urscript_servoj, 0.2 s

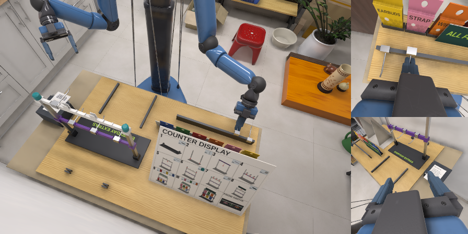R joints 48 -3 133 60 -108 -54, 416 -313 1112, 65 51 -56, 61 -79 0, 94. L joints 47 16 82 30 -78 -58, 519 531 918, 58 -9 -81, -16 -99 -1, 3. Torso joints 762. Base. Camera 985 257 1763, -48 -4 -88, -18 98 5
servoj([0.8368, -0.0571, 2.3234, 1.0532, -1.8880, -0.9353]) # right
rq_move(1) # right
servoj([0.8263, 0.2826, 1.4363, 0.5236, -1.3663, -1.0093]) # left
rq_move(248) # left
set_torso([0.762])
set_base([0.000, 0.000, 0.0000])

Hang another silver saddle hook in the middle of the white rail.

servoj([0.8379, -0.0563, 2.3218, 1.0538, -1.8884, -0.9360]) # right
servoj([0.7885, 0.2509, 1.5548, 0.5037, -1.4250, -0.9335]) # left
rq_move(255) # left
set_base([0.000, 0.000, -0.0004])
